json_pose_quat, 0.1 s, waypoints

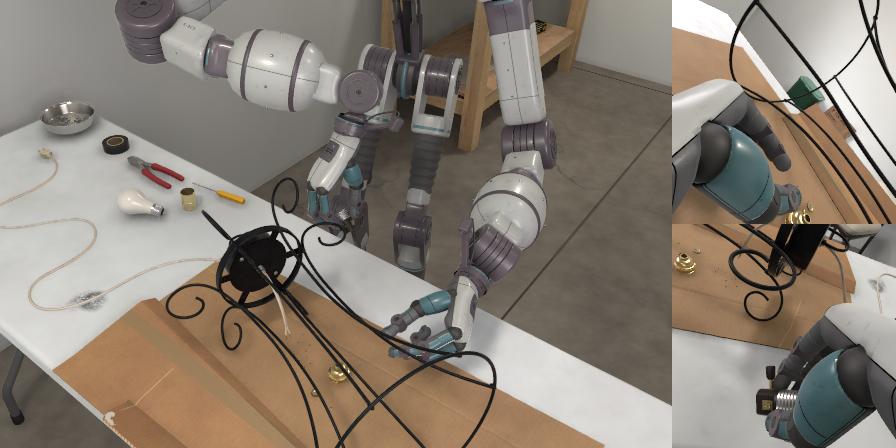R 539 71 850, -7 21 -98, 83 -53 -18, 20, tips 22 37 153, 30 78 154, 6 78 154. L 793 268 823, 57 -77 -28, -79 -61 10, 7, tips 22 -39 153, 24 -77 155, 8 -54 93. Camera 1541 467 1667, -73 -30 -61, -38 92 0
{"right": {"position": [0.539, 0.071, 0.850], "rotation": [0.110, -0.874, -0.474, -0.018], "gripper": 0.020, "thumb": [0.022, 0.037, 0.153], "index": [0.030, 0.078, 0.154], "middle": [0.006, 0.078, 0.154]}, "left": {"position": [0.793, 0.268, 0.823], "rotation": [0.298, 0.732, -0.326, 0.519], "gripper": 0.007, "thumb": [0.022, -0.039, 0.153], "index": [0.024, -0.077, 0.155], "middle": [0.008, -0.054, 0.093]}}

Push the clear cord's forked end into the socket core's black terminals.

{"right": {"position": [0.540, 0.049, 0.850], "rotation": [0.174, -0.897, -0.404, -0.052], "gripper": 0.006, "thumb": [0.025, 0.068, 0.141], "index": [0.029, 0.058, 0.147], "middle": [0.007, 0.067, 0.150]}, "left": {"position": [0.790, 0.231, 0.818], "rotation": [0.293, 0.735, -0.334, 0.512], "gripper": 0.006, "thumb": [0.022, -0.039, 0.152], "index": [0.024, -0.078, 0.155], "middle": [0.008, -0.055, 0.093]}}
